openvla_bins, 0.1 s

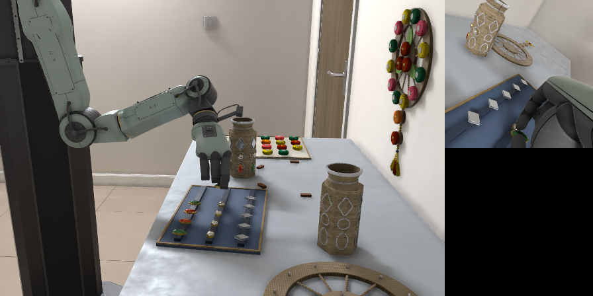R -3 99 1015, 7 98 19, 14 18 -97, 2, tips 22 40 129, 25 69 131, 8 54 75, -14 51 67. Camera 431, 1 -96 -29

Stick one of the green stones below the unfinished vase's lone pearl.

137 129 124 120 116 133 1 128 128 128 128 128 128 128 128 128 128 128 128
